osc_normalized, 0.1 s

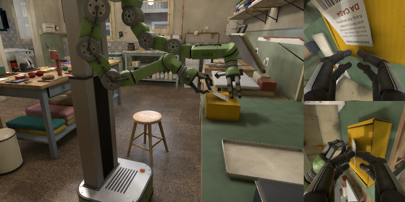R 564 31 954, 85 7 -51, -51 -6 -86, 0, tips 19 -5 145, 18 10 145, -18 21 146, -18 -21 146. L 697 33 928, 18 -57 -81, 22 82 -53, 12, tips 18 13 146, 18 -15 146, -18 -14 147, -18 15 146. Base. Camera 595 -974 1218, -30 89 -33, 95 32 0

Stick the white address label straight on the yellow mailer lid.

[-0.003, -0.002, 0.041, 0.008, -0.051, 0.002, 1.00, 0.000, 0.000, 0.000, 0.000, 0.000, 0.000, 0.000, 0.000, 0.000, 0.000, 0.000, 0.000, 0.000, 0.000, 0.000, 0.000, 0.000, 0.000, 0.55, 0.000, 0.000, 0.000, 0.000, 0.000, 0.000, 0.000, 0.000, 0.000, 0.000, 0.000, 0.000, 0.000, 0.000, 0.000]
